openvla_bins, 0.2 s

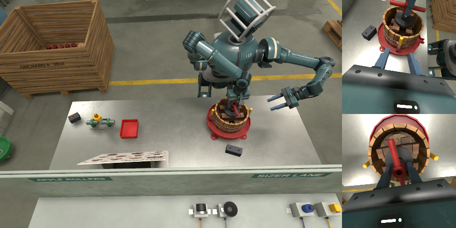R 363 -52 1083, 5 55 83, -99 12 -2, 43. L 570 -55 1068, -76 36 54, -1 -84 55, 50. Base. Camera 1116, -5 -55 -84

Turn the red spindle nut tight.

128 121 117 128 128 128 101 128 128 128 128 128 128 117 128 128 128
